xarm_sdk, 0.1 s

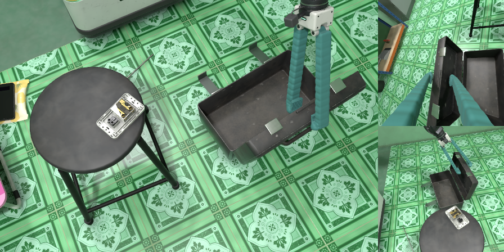R 1052 235 298, 50 -15 -86, -87 -10 -49, 78. Camera 1339 -230 1315, -36 14 -92, 44 90 -4
arm.set_servo_cartesian([1052.5, 234.7, 297.8, -150.4, -10.4, -89.3])
arm.set_gripper_position(349)

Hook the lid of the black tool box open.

arm.set_servo_cartesian([1066.3, 236.4, 298.3, -148.7, -10.3, -89.3])
